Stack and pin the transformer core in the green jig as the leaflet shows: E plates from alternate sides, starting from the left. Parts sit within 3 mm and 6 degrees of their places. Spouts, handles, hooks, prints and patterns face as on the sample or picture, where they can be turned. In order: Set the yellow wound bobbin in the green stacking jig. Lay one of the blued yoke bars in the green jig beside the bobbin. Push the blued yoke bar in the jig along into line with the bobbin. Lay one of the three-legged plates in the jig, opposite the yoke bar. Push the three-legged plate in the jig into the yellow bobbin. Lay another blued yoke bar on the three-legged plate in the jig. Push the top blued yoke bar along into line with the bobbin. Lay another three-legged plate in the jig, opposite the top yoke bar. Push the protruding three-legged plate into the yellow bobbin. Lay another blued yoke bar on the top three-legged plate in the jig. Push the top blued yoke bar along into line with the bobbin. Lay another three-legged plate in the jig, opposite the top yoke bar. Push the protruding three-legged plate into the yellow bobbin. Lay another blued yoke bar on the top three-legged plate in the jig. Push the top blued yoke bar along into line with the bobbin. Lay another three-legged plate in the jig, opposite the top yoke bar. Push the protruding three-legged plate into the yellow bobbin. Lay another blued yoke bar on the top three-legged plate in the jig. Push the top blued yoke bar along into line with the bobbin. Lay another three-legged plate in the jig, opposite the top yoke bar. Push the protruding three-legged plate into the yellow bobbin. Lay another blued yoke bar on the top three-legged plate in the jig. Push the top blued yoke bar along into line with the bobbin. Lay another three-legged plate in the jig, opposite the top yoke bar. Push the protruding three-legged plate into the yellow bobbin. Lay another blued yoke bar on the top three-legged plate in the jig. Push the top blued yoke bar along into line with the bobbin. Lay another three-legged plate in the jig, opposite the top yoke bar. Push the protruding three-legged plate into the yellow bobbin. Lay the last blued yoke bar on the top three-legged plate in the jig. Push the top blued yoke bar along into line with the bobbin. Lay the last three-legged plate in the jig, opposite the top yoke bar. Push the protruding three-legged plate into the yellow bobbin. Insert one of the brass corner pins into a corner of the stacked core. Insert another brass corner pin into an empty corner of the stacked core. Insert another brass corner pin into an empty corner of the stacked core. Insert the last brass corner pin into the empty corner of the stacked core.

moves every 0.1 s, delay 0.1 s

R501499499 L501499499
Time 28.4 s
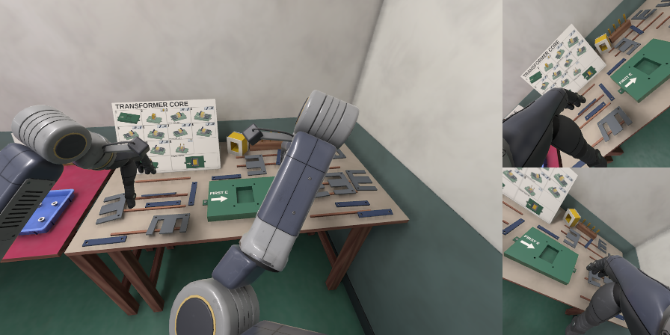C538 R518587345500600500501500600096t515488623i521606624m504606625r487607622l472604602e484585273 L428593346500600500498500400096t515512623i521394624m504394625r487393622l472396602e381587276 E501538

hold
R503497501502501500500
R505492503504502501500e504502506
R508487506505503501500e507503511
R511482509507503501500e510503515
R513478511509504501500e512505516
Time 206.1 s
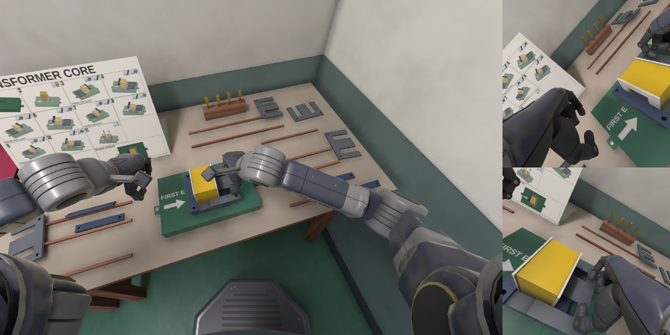C555 R482636330479598494469500595028t516517607i516577608m506543573r490540564l479539558e576610290 L428622318500600500500500400017t517475606i517430608m506457574r490459566l478461559e368561239 E500555

R511507503
R505509500
R501509499
R496506498
R491502497
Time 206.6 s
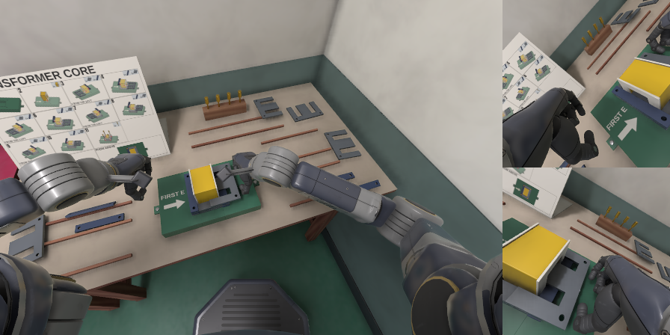C555 R486640331480598493469500595028t516517607i516577608m506543574r490540566l478539559e577612287 L428622318500600500500500400017t517475606i517430608m506457574r490459566l478461559e368562239 E500555

R487500495
R485499494
R486499494
R489499495
R492499496
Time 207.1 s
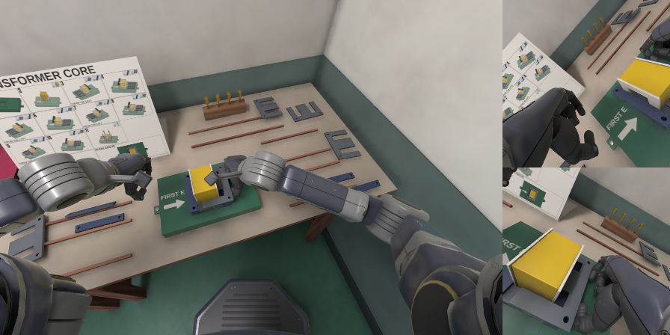C555 R479640329480598493469500595028t516517607i516577608m506543574r490540566l478539559e572612290 L428622318500600500500500400017t517475606i517430608m506457574r490459566l478461559e368562239 E500555

R495499498
R498499498i499499500
hold
R500500499
hold
R502499499t501504500i501496500
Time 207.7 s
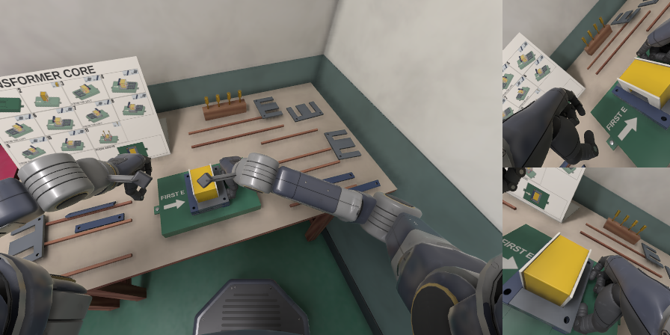C555 R476640329480598493469500595027t516517607i516576608m506543574r490540566l478539559e570612291 L428622318500600500500500400017t517475606i517430608m506457574r490459566l478461559e368561239 E500555

R511498499t501505500i501495500e509497498
R522496500i501495500
R535496501t500503500i500497500
R544497500
R549498500e536499472
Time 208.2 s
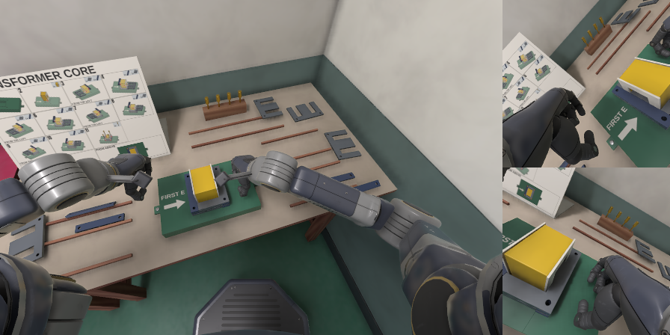C555 R490639329479598494469500595019t516523607i517570608m506543574r490540566l478539559e581613283 L428622318500600500500500400017t517475606i517430608m506457574r490459566l478461559e368562239 E500555

R550499500t500500499i500497499e536495471
R551499500499500499500t500504498i501493497m500500498r500501498l501501498e534494468
R551500500t501500500i500499500m500501500r500501500l501500500e532492465
R551500499i500503501m500500501r500500501e530489464
R552500499e528488463
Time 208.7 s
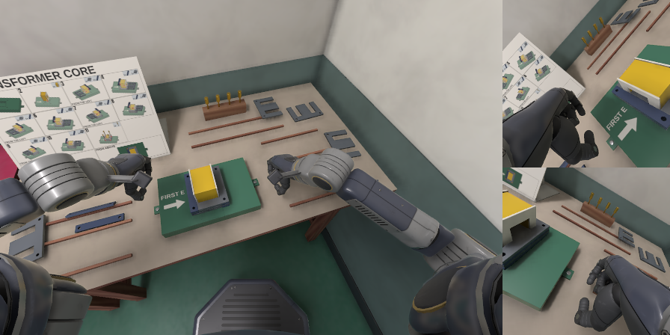C555 R517639329480598493469500595016t517524606i517568607m506544574r490541566l479539559e599609265 L428622318500600500500500400017t517475606i517430608m506457574r490459566l478461559e368562239 E500555

R552500500e524487464
R551501500e521485466
R551501500
R551502499
R551502499
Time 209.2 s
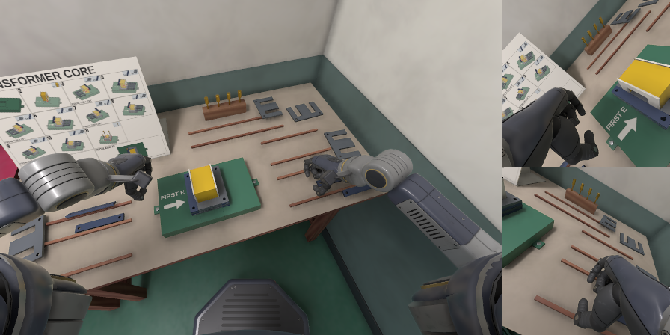C555 R545640329480598493469501595018t517524606i517570607m506543574r490540566l479539559e610602245 L428622318500600500500500400017t517475606i517430608m506457574r490459566l478461559e368562240 E500555

R551502499
R551503500
R549504499e505489483
R545504499
R539504499
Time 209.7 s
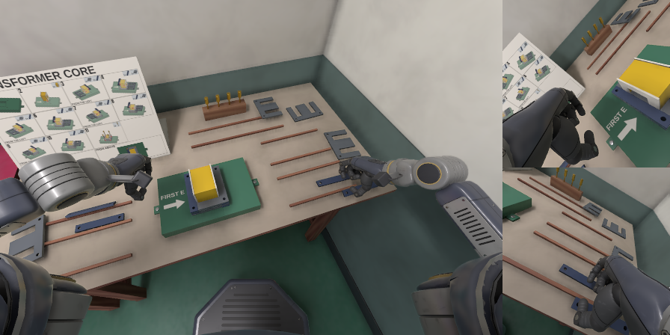C555 R572642329480598493469501595018t517524606i517570607m506543574r490540566l479539559e613596234 L428622318500600500500500400017t517475606i517430608m506457574r490459566l478461559e368562240 E500555

R530505499
R522506499
R511504499
hold
R500500499
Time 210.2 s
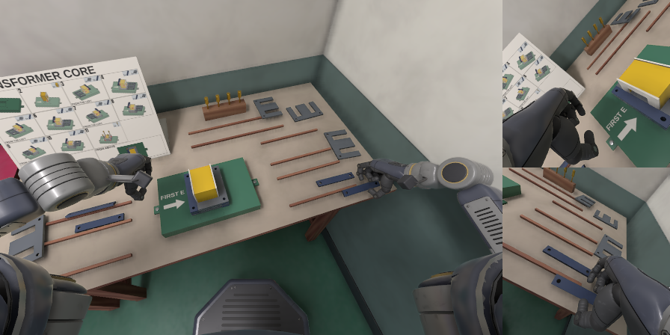C555 R582644329480598493469501595018t517524606i517570607m506543574r490540566l479539559e612597232 L428622318500600500500500400017t517475606i517430608m506457574r490459566l478461559e368562240 E500555

hold
R500501500
R500506501499500499500
R500512502
R500514502
R500512500
R501507495e499500496
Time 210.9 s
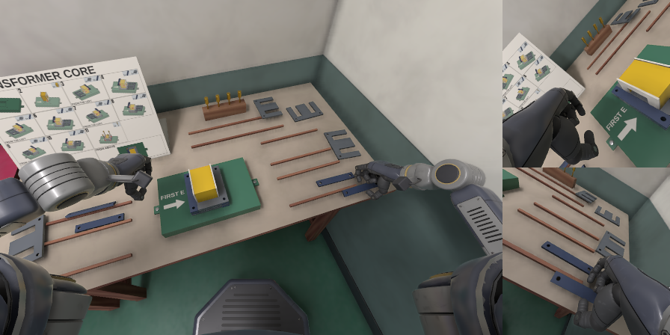C555 R582649330481598492469502595018t517524606i517570607m506543574r490540566l479539559e611599233 L428622318500600500500500400017t517475606i517430608m506457574r490459566l478461559e368562240 E500555

R502502492
R501500493
hold
R499501501
R499501504i499500500
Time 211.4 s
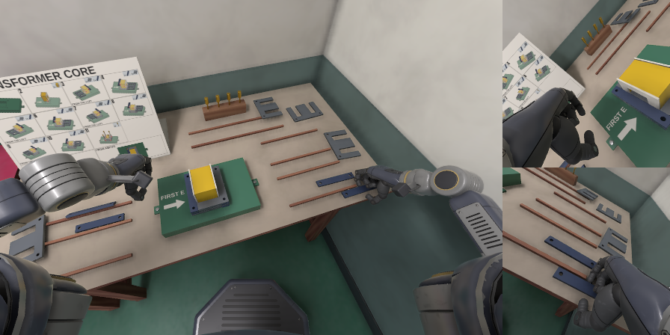C555 R583651328481598492469502595018t517524606i517570608m506543574r490540566l479539559e611599231 L428622318500600500500501400017t517475606i517430608m506457574r490459566l478461559e368562240 E500555

R499501503
hold
hold
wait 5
R499500500t500505500i500495500
hold
